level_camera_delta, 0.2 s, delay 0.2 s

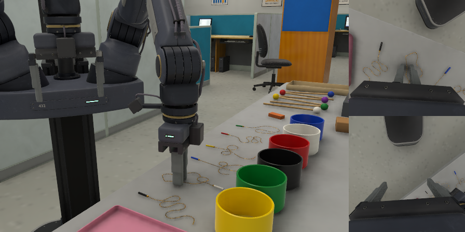R -216 146 648, 0 100 0, 94 0 33, 110. L 8 306 584, 0 100 0, 32 0 95, 14. Camera 320, 0 29 96, 100 1 0

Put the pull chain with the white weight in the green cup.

R500500500500500500500 L500503500500500500486
